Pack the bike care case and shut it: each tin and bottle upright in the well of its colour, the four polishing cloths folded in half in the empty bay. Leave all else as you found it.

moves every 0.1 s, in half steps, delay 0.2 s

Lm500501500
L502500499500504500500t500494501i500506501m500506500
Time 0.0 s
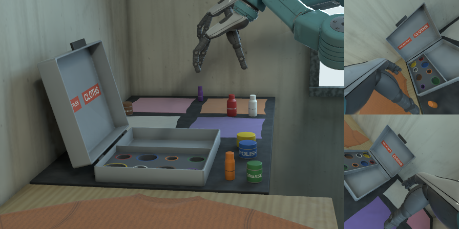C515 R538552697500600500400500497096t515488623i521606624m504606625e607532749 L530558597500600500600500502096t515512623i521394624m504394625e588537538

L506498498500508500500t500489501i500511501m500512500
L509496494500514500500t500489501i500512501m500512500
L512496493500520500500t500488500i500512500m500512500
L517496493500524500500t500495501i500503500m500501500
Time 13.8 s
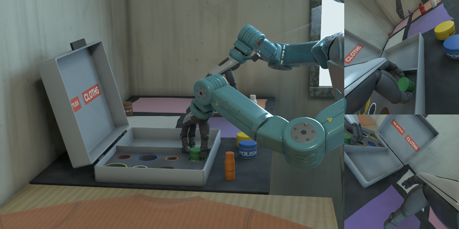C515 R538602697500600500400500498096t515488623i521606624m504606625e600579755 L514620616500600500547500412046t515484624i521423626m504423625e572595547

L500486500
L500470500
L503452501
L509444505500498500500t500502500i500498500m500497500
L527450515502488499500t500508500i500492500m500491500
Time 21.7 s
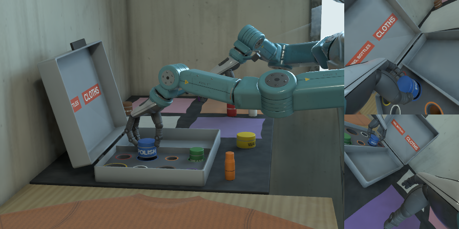C515 R538602697500600500400500498096t515488623i521606624m504606625e600579755 L479616623500600500590500456045t515486624i522426625m504426625e563573576

L500520500
L500520500
L500518500
L500510500
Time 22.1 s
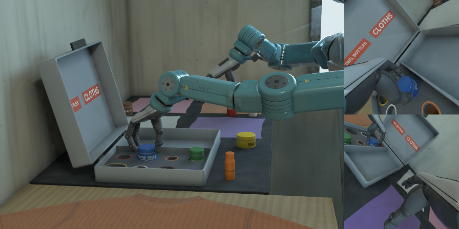C515 R538602697500600500400500498096t515488623i521606624m504606625e600579755 L479620623500600500590500456045t515486624i522426625m504426625e563575576

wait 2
Lt500493499i499505499m500503499
Lt501500500i500501500m500501500
Lt500501500i500499500m500499500
Lt500501500i500498500m500498500
Lt500501500i500497500m500497500
Lt500502500i500497500m500497500
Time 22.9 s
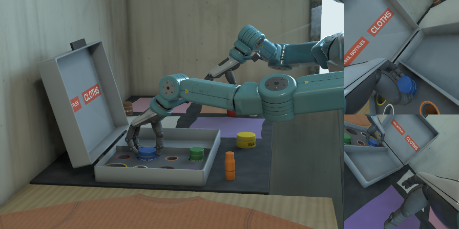C515 R538602697500600500400500498096t515488623i521606624m504606625e600579755 L479621623500600500590500456049t515489624i522425625m504425625e563575576

Lt500504500i500493500m500493500
Lt500503500
Lt499500500
Lt500498500
hold
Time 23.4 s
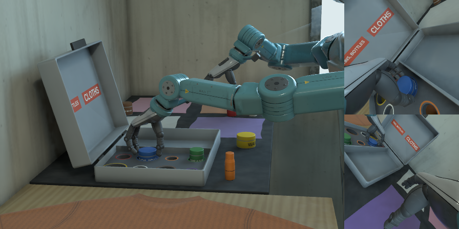C515 R538602697500600500400500498096t515488623i521606624m504606625e600579755 L479621623500600500590500456059t515492624i522418625m504418625e563575576

hold
L500486500
L500470500
L500452500
L505440496t500496500i500503500m500502500
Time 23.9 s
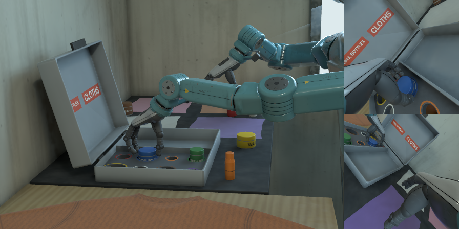C515 R538602697500600500400500498096t515488623i521606624m504606625e600579755 L479620623500600500590500456058t515490624i522417625m504418625e563574576

L525438486500504500500i499502500m500501500e496480448
L547446473502508499500t500492500i499505500m500502500e498492410
L568470460501510497500t500499500i500501500m500500501
L579488455499510498500t500495500i500504500m500502500
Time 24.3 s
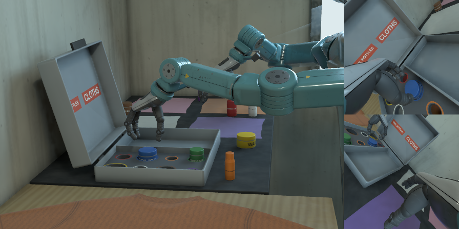C515 R538602697500600500400500498096t515488623i521606624m504606625e600579755 L482607622499600500589501454053t515487624i521419625m504419625e562570566

L583498454499512498500t500502500i500499500
L585498453501512497500
L585498453501512497500i500499500
L583498454499512498500t500501500
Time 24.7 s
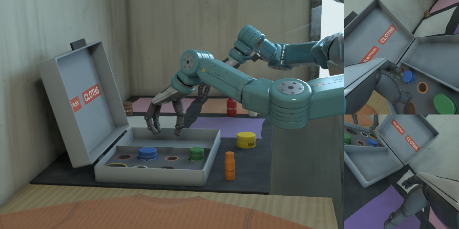C515 R538602697500600500400500498096t515488623i521606624m504606625e601579755 L499604612499600500585501447048t515484624i521422625m504420625e567575544

L583498454499512498500
L583498454501512497500e544502426
L585498453501512497500
L581502455499512498500
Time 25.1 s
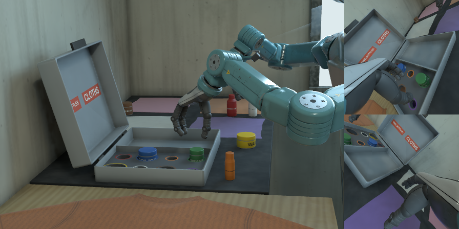C515 R538602697500600500400500498096t515488623i521606624m504606625e601579755 L517603602499600500580501440050t515486624i521421625m504421625e575577528

L569522462499510498500
L552544473
L528554484501504497500
L509552494
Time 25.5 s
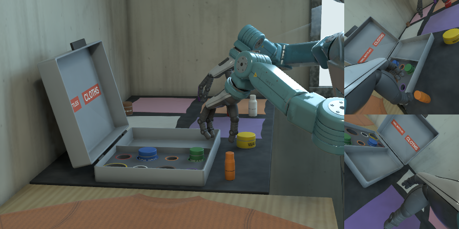C515 R538602697500600500400500498096t515488623i521606624m504606625e601579755 L532606594499600500575501434050t515486624i521421625m504421625e586579516

L500538500
L500524500
L500510500
L500504500
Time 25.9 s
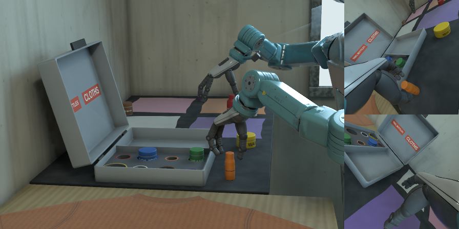C515 R538602697500600500400500498096t515488623i521606624m504606625e600579755 L535615593500600501574500433050t515486624i521421625m504421625e588583515

hold
hold
Lt500497500i500503500m500502500
Lt500495500i500505500m500505500
Li500505500
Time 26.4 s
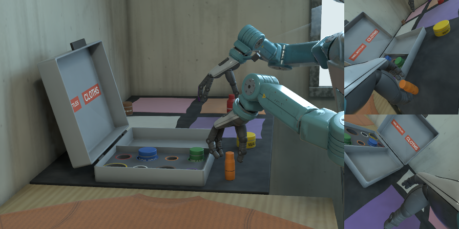C515 R538602697500600500400500498096t515488623i521606624m504606625e600579755 L535616593500600501574500433049t515485624i521422625m504421625e588583515

Lt500496500i500505500m500504500
Lt500496500i500505500m500504500
Li500505500m500504500
Lt500496500i500505500m500504500
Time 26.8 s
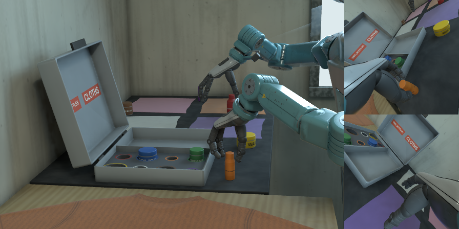C515 R538602697500600500400500498096t515488623i521606624m504606625e600579755 L535616593500600501574500433038t515480624i521428625m504427625e588583515

Lt500496500i500505500m500504500
Lt500496500i500505500m500504500
Lt500496500i500505500m500504500
Lt500496500i500505500m500504500
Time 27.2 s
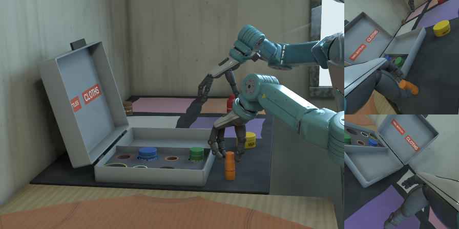C515 R538602697500600500400500498096t515488623i521606624m504606625e600579755 L535616593500600501574500433028t516476624i521434625m504432625e588583515

Lt500496500i500505500m500504500
Lt500496500i500505500m500504500
Lt499500500m500504500
Li500500499m500504501
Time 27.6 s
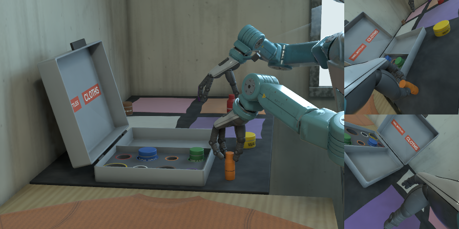C515 R538602697500600500400500498096t515488623i521606624m504606625e600579755 L535616593500600501574500433020t516472624i521439626m504437625e588583515

Li500500499m500504500
Lm500505500
Lm500506500
Lt500497500m500501500
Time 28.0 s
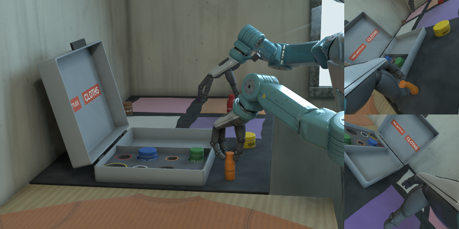C515 R538602697500600500400500498096t515488623i521606624m504606625e600579755 L535616593500600501574500433018t515473625i521439625m504441625e588583515

Lt501492499i500502500m500500499
Lt501488497i500505498m500501498
Lt501488497i500506498m500504498
Lt500494498i500504498m500504498
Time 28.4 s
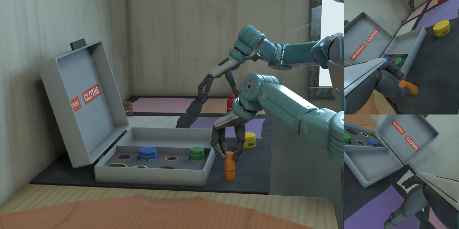C515 R538602697500600500400500498096t515488623i521606624m504606625e600579755 L535616593500600501574500433016t515471624i521439625m504441626e588583515

hold
hold
L500486500m500503499
L500472500
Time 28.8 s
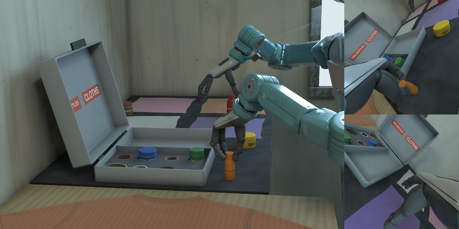C515 R538602697500600500400500498096t515488623i521606624m504606625e600579755 L535616593500600501574500433016t515471624i521440624m504442625e588583515

L500456500498500501500
L501442502
L496428506
L487424510e474460517
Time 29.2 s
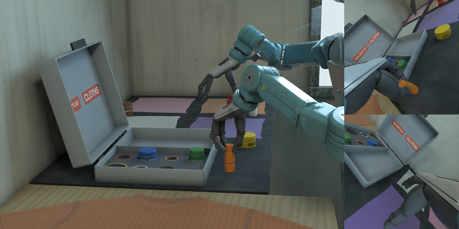C515 R538602697500600500400500498096t515488623i521606624m504606625e600579755 L535608593500600500574500433016t515471624i521440624m504442625e586579515

L465444525
L444468542
L432488551
L429496550
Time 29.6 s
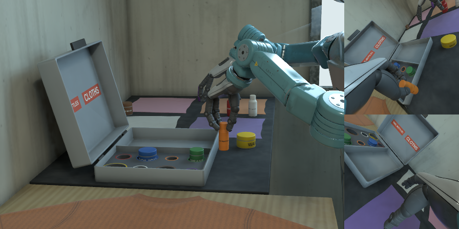C515 R538602697500600500400500498096t515488623i521606624m504606625e600579755 L528595598500600500574500433016t515471624i521440624m504442625e578573523

L429500550t500492498i499505499
L429500550t500491498m501504498
L428502552t500490498
L430504552i500506498
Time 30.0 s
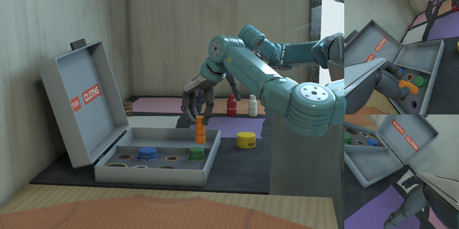C515 R538602697500600500400500498096t515488623i521606624m504606625e600579755 L513595609501600500574499433015t515471624i521440625m504442625e569572537

L436516545
L444530538
L466544522
L487548510
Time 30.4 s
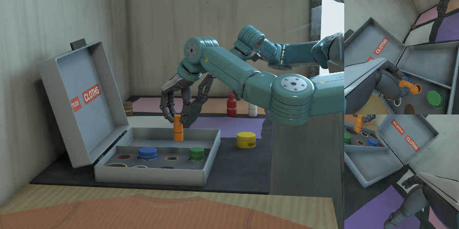C515 R538602697500600500400500498096t515488623i521606624m504606625e600579755 L499598618501600500574499433015t515471624i521440625m504441625e564571553

L498540501t500491498i499504499
L500526500t500493498e503508492
L499512498
L499504498i500504499m500503499
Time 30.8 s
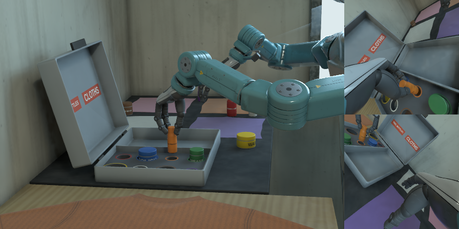C515 R538602697500600500400500498096t515488623i521606624m504606625e600579755 L497606620500600500574500433015t515471624i521440625m504441625e564574554

hold
hold
L498504501
L496510500
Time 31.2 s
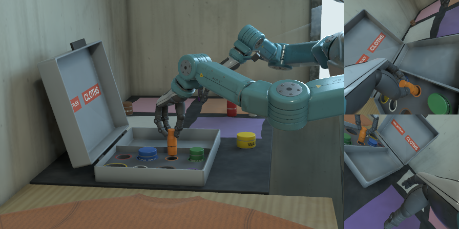C515 R538602697500600500400500498096t515488623i521606624m504606625e600579755 L497607619500600500574500433016t515471624i521440625m504441625e564574553

L496516500
L498516501
L500516500
L502516499
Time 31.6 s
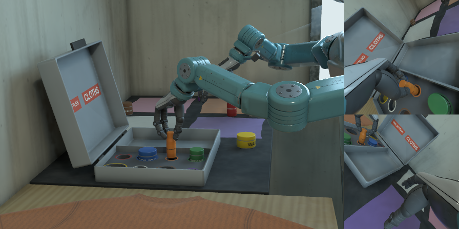C515 R538602697500600500400500498096t515488623i521606624m504606625e600579755 L496610620500600500575500433016t515471624i521440625m504441625e564576554

L500516500
L500516500
L500514500
L500512500
